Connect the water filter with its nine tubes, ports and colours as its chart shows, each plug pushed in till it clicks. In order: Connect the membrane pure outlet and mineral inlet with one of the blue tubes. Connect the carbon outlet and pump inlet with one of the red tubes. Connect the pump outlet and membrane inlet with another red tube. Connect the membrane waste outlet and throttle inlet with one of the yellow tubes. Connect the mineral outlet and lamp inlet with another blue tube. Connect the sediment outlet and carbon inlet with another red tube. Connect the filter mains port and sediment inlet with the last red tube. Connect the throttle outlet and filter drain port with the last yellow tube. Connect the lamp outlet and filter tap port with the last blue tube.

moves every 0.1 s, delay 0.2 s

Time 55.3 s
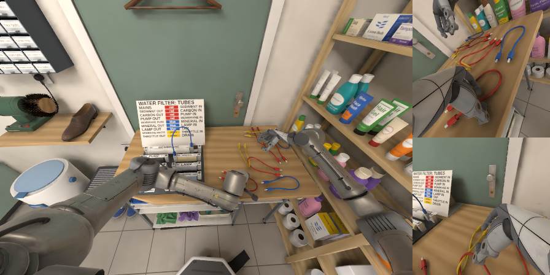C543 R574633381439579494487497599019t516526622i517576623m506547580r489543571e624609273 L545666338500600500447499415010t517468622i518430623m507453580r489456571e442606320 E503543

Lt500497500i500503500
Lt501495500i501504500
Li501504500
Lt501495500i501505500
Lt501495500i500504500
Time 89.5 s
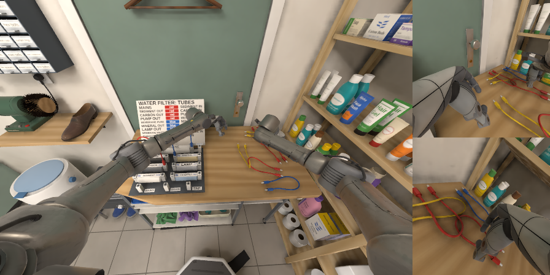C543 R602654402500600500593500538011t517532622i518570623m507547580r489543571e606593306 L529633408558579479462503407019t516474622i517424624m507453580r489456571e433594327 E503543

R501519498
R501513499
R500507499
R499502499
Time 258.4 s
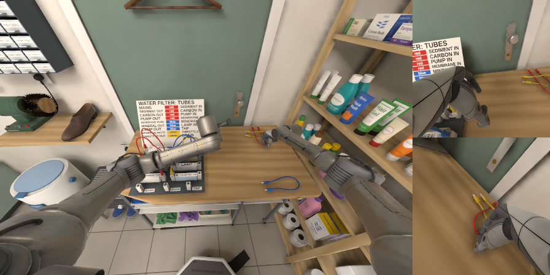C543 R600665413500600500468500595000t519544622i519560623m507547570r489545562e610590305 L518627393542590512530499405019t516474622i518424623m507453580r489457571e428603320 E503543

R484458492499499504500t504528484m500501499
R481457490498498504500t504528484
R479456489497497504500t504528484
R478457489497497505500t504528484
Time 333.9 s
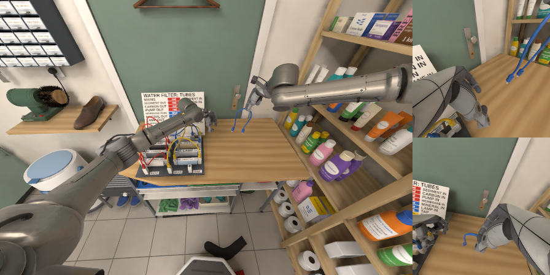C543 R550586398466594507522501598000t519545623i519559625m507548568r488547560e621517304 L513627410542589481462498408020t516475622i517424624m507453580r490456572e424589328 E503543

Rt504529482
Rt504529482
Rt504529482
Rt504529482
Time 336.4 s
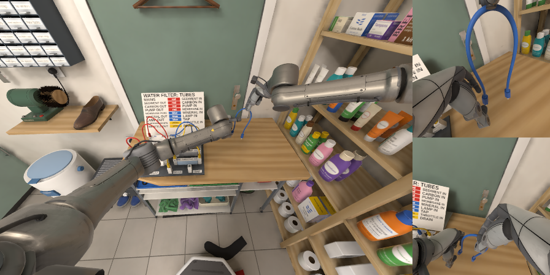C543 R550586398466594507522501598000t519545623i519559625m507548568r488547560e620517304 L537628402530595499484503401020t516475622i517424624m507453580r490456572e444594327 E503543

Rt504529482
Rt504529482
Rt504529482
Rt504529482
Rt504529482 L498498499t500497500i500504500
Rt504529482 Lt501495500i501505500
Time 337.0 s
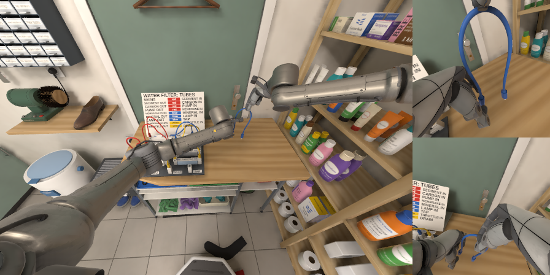C543 R550586398466594507522501598000t519545623i519559625m507548568r488547560e620517304 L538628401530595499484504401020t516475622i517424624m507453580r490456572e445594327 E503543

Rt504529482 L498499499t501495500i501505500
Rt504529482 L498499499t501495500i501505500
Rt504529482 Lt501495500i501505500
Rt504529482 Lt501495500i500505500
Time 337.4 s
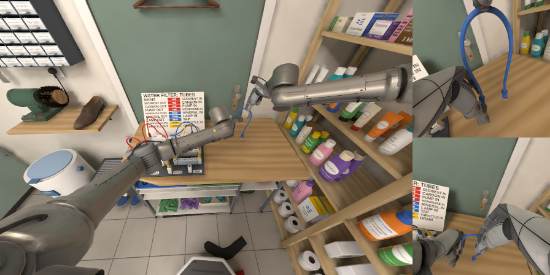C543 R550586398466594507522501598000t519545623i519559625m507548568r488547560e620517304 L538628401530595499484504401013t516470622i518429624m507453580r490456572e445594327 E503543

Rt504529482 Lt501495500i500505500
Rt504529482 Lt501495500i500505500
Rt504529482 Lt501495500i501506500
Rt504529482 Lt500497499i501504498
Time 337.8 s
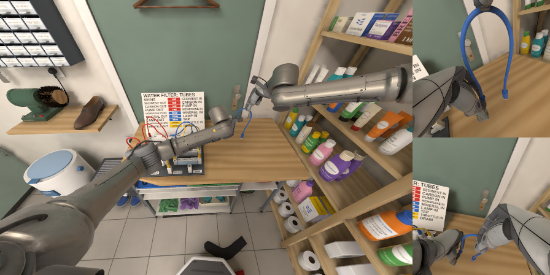C543 R550586398466594507522501598000t519545623i519559625m507548568r488547560e620517304 L538628401530595499484504401003t517464622i518435624m507453580r490456572e445594327 E503543

Rt504529482 Lt501487495i503514492m500500498r500500497
Rt504529482 Lt502477489i504522485m500500496
Rt504529482 Lt503473487i505525484r500500497
Rt504529482 Lt503473487m500500497r500500497
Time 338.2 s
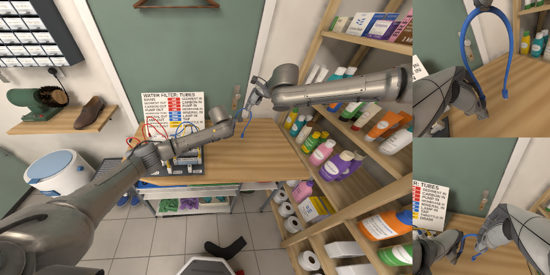C543 R550586398466594507522501598000t519545623i519559625m507548568r488547560e620517304 L538628401530595499484504401000t518462622i520437623m507453579r490456570e445594327 E503543

Rt504529482 Lt503474488m500500497r500500497
Rt504529482 Lt503473488m500500497r500500497
Rt504529482 Lt503473487m500500497r500500497
Rt503526484i505475482 Lt503473487m500500497r500500497
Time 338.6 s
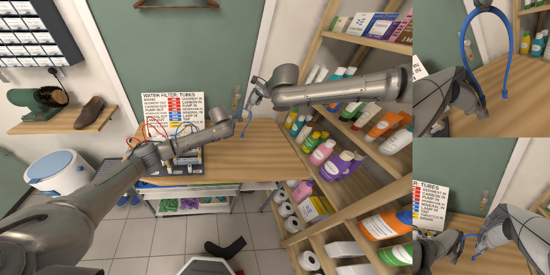C543 R550586398466594507522501598000t519545623i519559625m507548568r488547560e620517304 L538628401530595499484504401000t518462622i519438623m507453574r490456566e445594327 E503543

Rt501511492i503489491m500499503r501498504 Lt503474487m500500497r500499497
Rt498490498i499508498m500499508r501497508 Lt503474487m500500497
Rt497481499i497516499m500498509r501497510 Lt503474487m500499498r499499498
Rt496479501i495518501m500499508 Lt503474487m500499498r499499498
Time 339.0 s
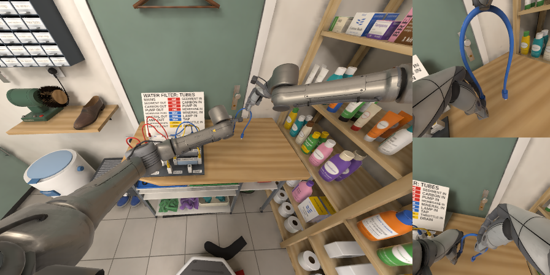C543 R550586398466594507522501598000t519545622i521560624m507547570r489545563e620517304 L538628401530595499484504401000t518461622i519437623m507453570r490456562e445594327 E503543

Rt498488501i498510501m500500505 Lt503473487m500499499
Lt503473487m500499499r500498499
Ri500499500m500501501 Lt503473487
Rt500501500 Lt503474487
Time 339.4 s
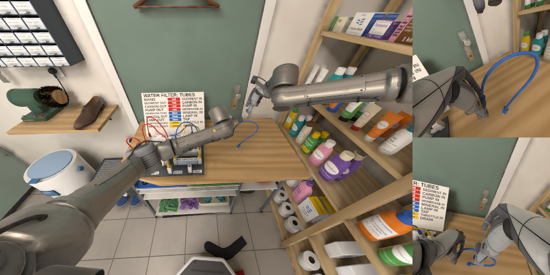C543 R550586398466594507522501598020t515525622i517577624m507546580r490543571e620517304 L538628401530595499484504401001t518461622i519437623m507452568r489454560e445594327 E503543

Lt503473487
Lt503473487
Lt503473487
Lt503473487
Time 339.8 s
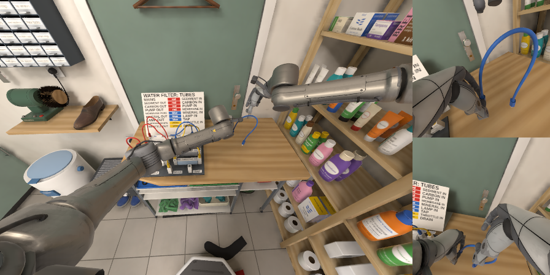C543 R550586398466594507522501598020t516526622i517576624m507547580r490543571e620517304 L538628401530595499484504401001t518461622i519437623m507451568r489453560e445594327 E503543

Lt503473487
R500496499 Lt503473487
R504490499 Lt503473487
R516490503500498502500 L499497499t503473487
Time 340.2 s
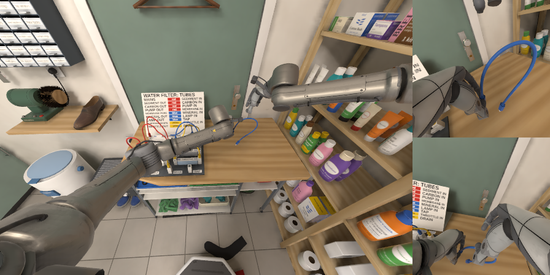C543 R550586398466594507522501598020t516526622i517576624m507547580r490543571e620517304 L538628401530595499484504401001t518461622i519437623m507451568r489453560e445594327 E503543

R534500512500495505500 L499493500499500501500t503473487
R548513519500493508500 L500487502t503473487e505486507
R552524522501491511500 L500481505497500502500t503473487i505524485
R545536520501490512500 L499476507496499504500t503473487
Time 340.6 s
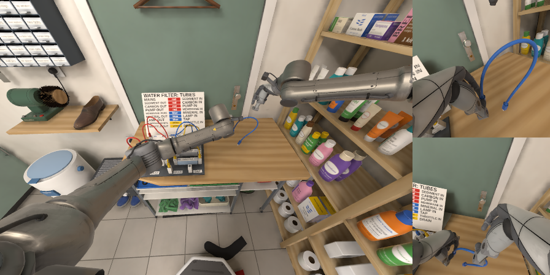C543 R560585402462592505517502599020t516526622i517576624m507547580r490543571e624517302 L538626402530595498484503401001t518461622i519437623m507451568r489453560e446594328 E503543

R531548515502491512500 L499472507496499504500t503473487
R517556509502491511500 L499472506496500503500t503474487
R506561504503492511500 L498476505497500503500t503474487
R499561500503492510500 L499481503498500503500t503474487
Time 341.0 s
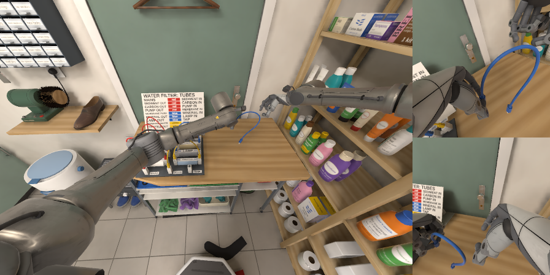C543 R576602409446584499503503600020t516526622i517576624m507547580r490543571e627529302 L538617405525597493485497401001t518461622i519437623m507451568r489453560e448585331 E503543

R496559498502493509500 L499487501498500502500t503474487
R495549498502495508500e481559508 L499492500t503474487
R494536497502497506500e483542506 Lt503474487
R496520498502498504500e486526505 L498498499t503474486
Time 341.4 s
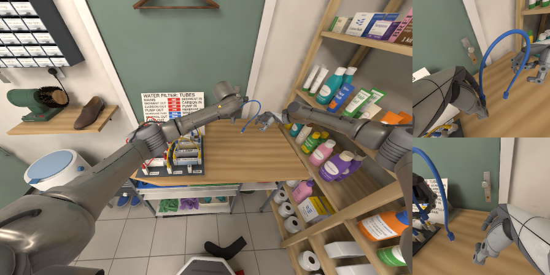C543 R575627410434575494491499600020t516526622i517576624m507547580r490543571e625559304 L538610406522597490485493401001t518461622i519437623m507451568r489453560e451578333 E503543

Re490514505 Lt503474486
Lt503474486
R499499498 Lt503474487
Lt503474487
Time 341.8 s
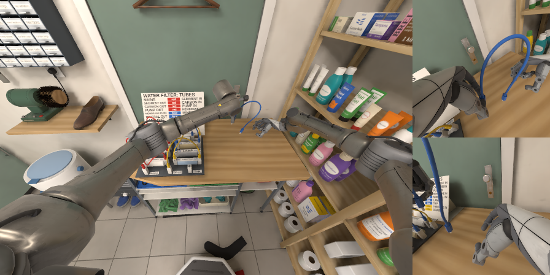C543 R574634410431572494488497599020t516526622i517576624m507547580r490543571e621571305 L538610406522597490485493401001t518461622i519437623m507451568r489453560e451578334 E503543

Lt503474486
Lt504473486
Lt504473486
Lt504474486
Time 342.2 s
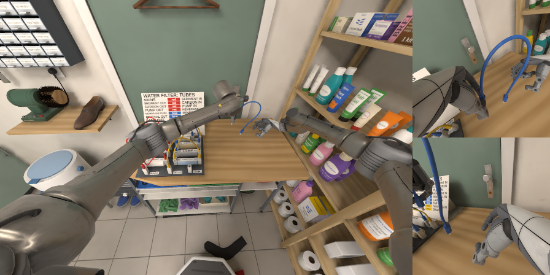C543 R574635410431572494488497599020t516526622i517576624m507547580r490543571e621571305 L538610406522597490485493401001t518461622i519437623m507451568r489453560e451578334 E503543

Lt504474486
Lt504474486
Lt504473486
Lt504473486
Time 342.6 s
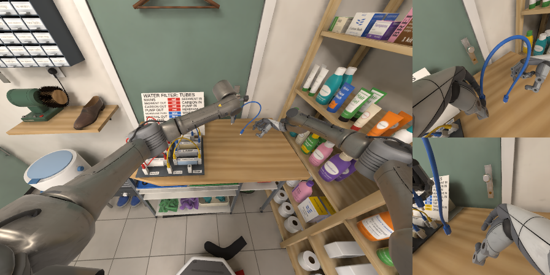C543 R574635410431572494488497599020t516526622i517576624m507547580r490543571e621571305 L538610406522597490485493401001t518461622i519437623m507451568r489453560e451578334 E503543

Lt504474486
R498498498 Lt504474486
R496497499501497499500 Lt504473486
R493496500503493499500 Lt504473486
R488494501505488498500 Lt504473486
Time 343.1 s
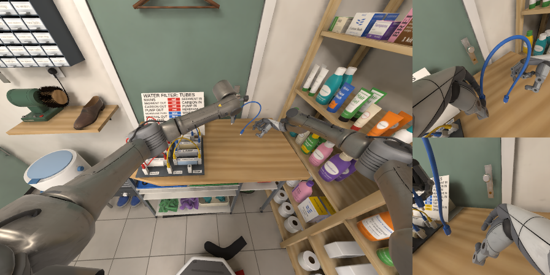C543 R574635410431572494488497599020t516526622i517576624m507547580r490543571e621571305 L538610406522597490485493401001t518461622i519437623m507451568r489453560e451578334 E503543

R483494502506484498500 Lt504473486
R480493502507481498500 Lt504473486
R477493500508480499500 Lt504473486
R474491496507481499500 Lt504473486
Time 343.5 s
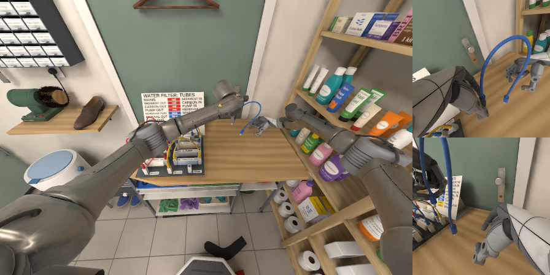C543 R569633411435574486469490595019t516526622i517576624m507547580r490543571e615573309 L538610406522597490485493401001t518461622i519437623m507451568r489453560e451578334 E503543

R471490491506483500500 Lt504473486
R474490488504488500500 L499498498t504473486
R479492486 Lt504473486
R484494487e509498497 Lt504473486
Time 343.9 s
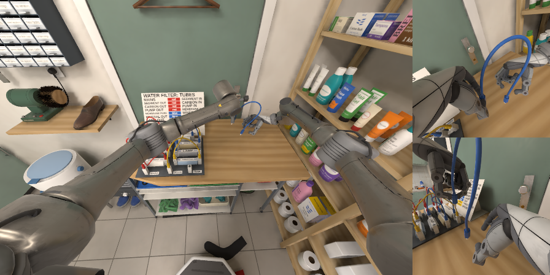C543 R559630409440577478446481582019t516526622i517576624m507547580r490543571e603574316 L538610406522597490485493401001t518461622i519437623m507451568r489453560e452578333 E503543

R490495490500500500500e505497499 Lt504473486
R494496494 Lt504473486
R496498497 Lt504473486
Lt504473486
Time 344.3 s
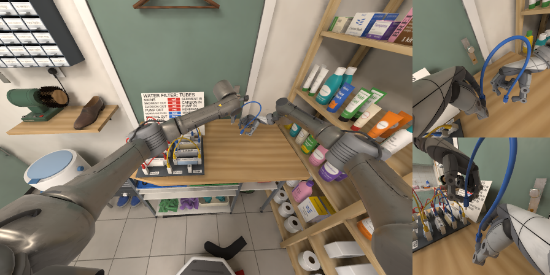C543 R554629406441577477443481580019t516526622i517576624m507547580r490543571e607574314 L538610406522597490485493401001t518461622i519437623m507451568r489453560e451578334 E503543

Lt504473486i505524486
Lt504473486
Lt504473486
Lt504473486
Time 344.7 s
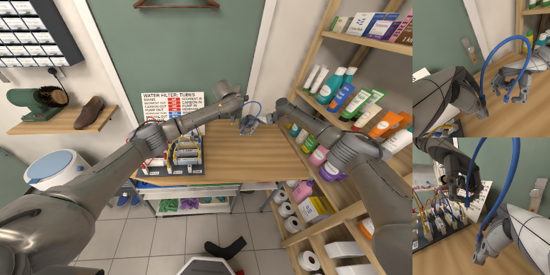C543 R553629405441577476444481580019t516526622i517576624m507547580r490543571e608574314 L538610406522597490485493401001t518461622i519437623m507451568r489453560e452578334 E503543

R499498497 Lt504473486
Lt504473486
Lt504473486
Lt504473486
Lt504473486
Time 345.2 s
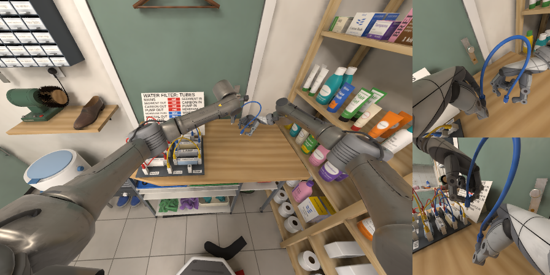C543 R554628405441577476444481580019t516526622i517576624m507547580r490543571e608574314 L538610406522597490485493401001t518461622i519437623m507451568r489453560e452578334 E503543

Rt500503500i500497500 Lt504473486
Rt501505500i501495500 Lt504473486
Rt501505500i501495500 Lt504473486
Rt501505500i501495500 Lt504473486
Rt501505500i500495500 Lt504473486
Rt501505500i500495500 Lt504473486
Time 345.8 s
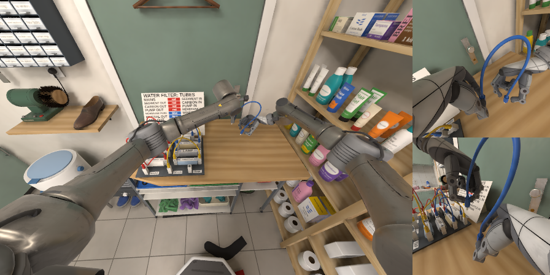C543 R554628405441577476444481580012t516531622i518571624m507547580r490543571e608574314 L538610406522597490485493401001t518461622i519437623m507451568r489453560e452578334 E503543

Rt501505500i500495500 Lt504473486
Rt501505500i501495500 Lt504473486i505524486
Rt501505500i501495500 Lt504473486
Rt500502499i500497498 Lt504473486
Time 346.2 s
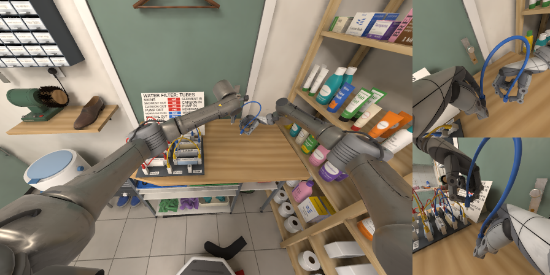C543 R554628405441577476444481580003t517537622i518565624m507547580r490543571e608574314 L538610406522597490485493401001t518461622i519437623m507451568r489453560e452578334 E503543

Rt501512495i502487493m500500498r500500498 Lt504473486
Rt502522490i504479487m500500496r500500497 Lt504473486
Rt503527487i505475484r500500497 Lt504473486
Rt503526487i505476485m500500497r500500497 Lt504473486
